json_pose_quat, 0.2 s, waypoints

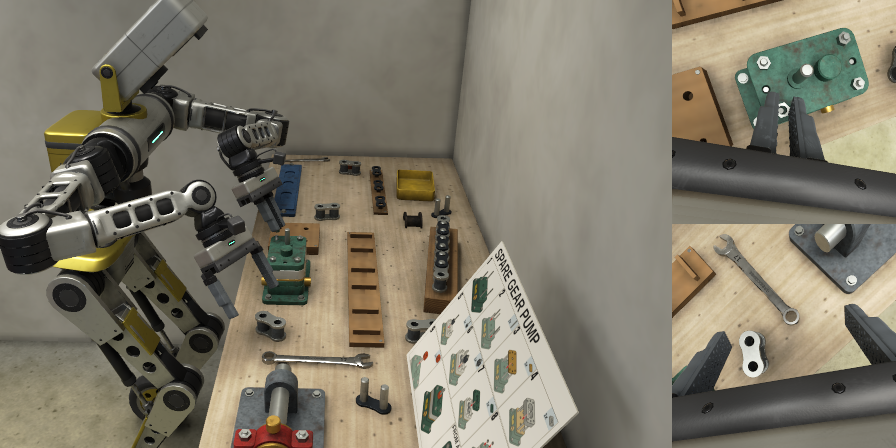R 415 -410 133, 52 -27 -81, -46 -89 0, 110. L 411 -108 126, 48 -24 -85, -43 -90 1, 12. Base. Camera 642 -1411 826, -6 88 -47, 100 8 2
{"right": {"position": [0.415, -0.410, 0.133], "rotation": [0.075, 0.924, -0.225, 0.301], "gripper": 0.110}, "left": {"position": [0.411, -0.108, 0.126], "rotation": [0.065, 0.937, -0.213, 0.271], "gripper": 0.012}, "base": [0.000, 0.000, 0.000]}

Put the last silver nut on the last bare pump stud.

{"left": {"position": [0.410, -0.108, 0.124], "rotation": [0.065, 0.937, -0.213, 0.270], "gripper": 0.000}}
